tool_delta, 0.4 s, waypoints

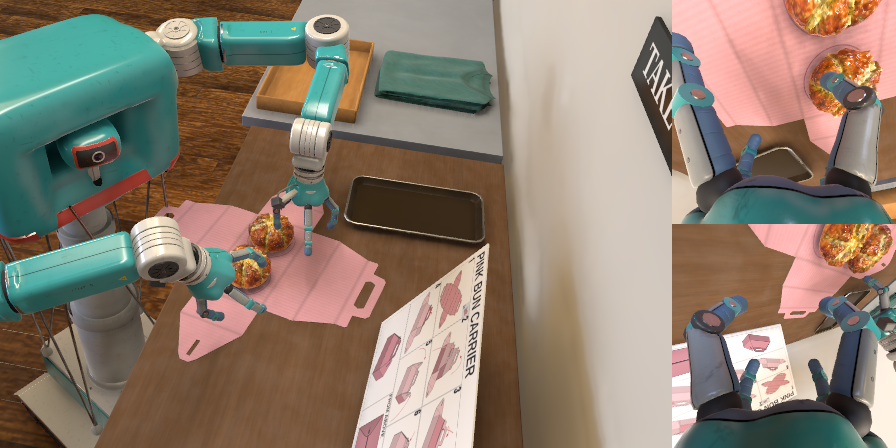R -99 792 726, 46 79 41, 57 -62 54, 97, tips 0 -56 123, 55 0 123, 0 55 123, -55 0 123. L 4 877 994, 0 100 -1, -100 0 -9, 94, tips 0 56 123, 96 0 108, 0 -51 123, -97 0 108. Base. Camera 975, 5 66 75, 100 -8 0

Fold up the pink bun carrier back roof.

R480535551484498503493t500502500i494500500m500494500r506500500 L546443503500500532470t500488500i500500500m500521488r501500500 B499500500
